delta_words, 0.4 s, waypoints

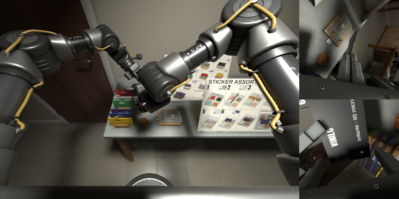R -61 416 363, -38 68 62, 27 73 -63, 99. L -20 403 427, 62 69 -38, 38 -68 -62, 2. Base. Head 0 50. Camera 616, 0 77 64, 100 0 0

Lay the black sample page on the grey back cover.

R left 2 down 5 away 5 tipaway 0 L right 0 close 2 B500500500
